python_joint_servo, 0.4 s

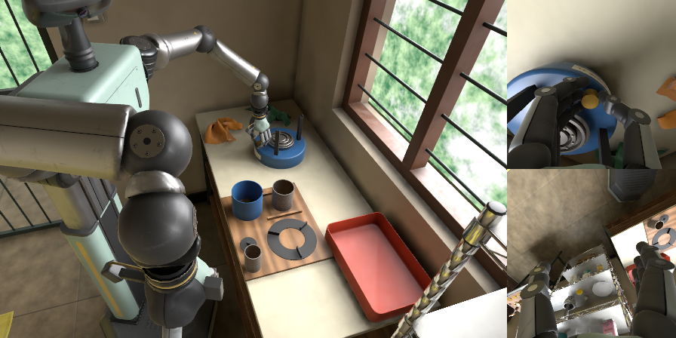R joints -7 139 4 93 -79 48 13, 434 -512 585, 0 0 -100, 0 100 0, 126, tips 0 -75 145, 23 74 147, 0 74 147, -23 74 147. L joints 67 72 -104 80 -54 0 66, 426 549 88, 0 -1 -100, -84 54 -1, 21, tips 0 19 144, 23 -12 145, 0 -20 147, -23 -16 146. Torso joints 870. Base. Camera 551 -708 1089, -9 73 -68, 99 12 1
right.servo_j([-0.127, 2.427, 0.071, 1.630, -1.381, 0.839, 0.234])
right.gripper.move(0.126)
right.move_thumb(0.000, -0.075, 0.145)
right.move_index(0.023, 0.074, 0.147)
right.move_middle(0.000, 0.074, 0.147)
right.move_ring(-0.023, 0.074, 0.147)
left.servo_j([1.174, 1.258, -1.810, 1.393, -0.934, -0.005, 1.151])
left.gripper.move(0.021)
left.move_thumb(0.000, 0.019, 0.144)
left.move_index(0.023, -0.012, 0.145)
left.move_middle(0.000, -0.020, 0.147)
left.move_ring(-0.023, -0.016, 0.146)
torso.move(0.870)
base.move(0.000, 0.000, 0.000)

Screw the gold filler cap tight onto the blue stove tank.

right.servo_j([-0.126, 2.427, 0.070, 1.630, -1.382, 0.839, 0.233])
left.servo_j([1.284, 1.260, -1.968, 1.404, -0.888, 0.024, 0.293])
left.gripper.move(0.006)
left.move_thumb(0.000, 0.007, 0.139)
left.move_index(0.023, -0.010, 0.145)
left.move_middle(0.000, -0.010, 0.144)
left.move_ring(-0.023, -0.009, 0.143)
